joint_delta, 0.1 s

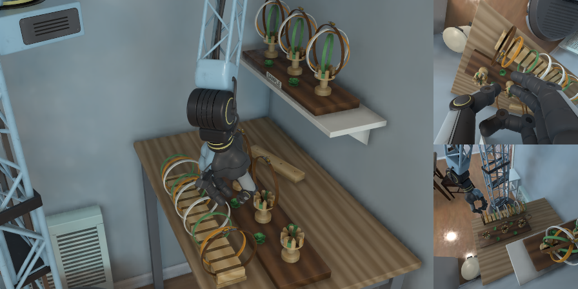R joints 41 71 -33 116 -76 -48 -74, 311 -481 255, 30 5 -95, -13 99 1, 16, tips 0 -21 176, 30 18 178, 0 18 178, -30 -25 119. Torso joints 945. Base. Camera -367 -1114 949, 60 61 -51, 71 -70 0

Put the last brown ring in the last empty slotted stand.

R516506505524563512520501t500500500i500500500m500500500r500500500
